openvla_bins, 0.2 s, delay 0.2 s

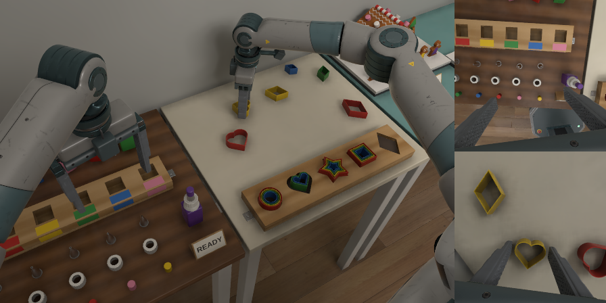R 51 -139 1197, -2 63 78, -17 76 -62, 70. L -211 60 736, -2 63 77, 76 -50 42, 128. Base. Camera 865, 2 -63 -78

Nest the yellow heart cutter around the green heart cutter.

128 128 128 128 128 128 109 128 128 128 128 128 128 255 128 128 128
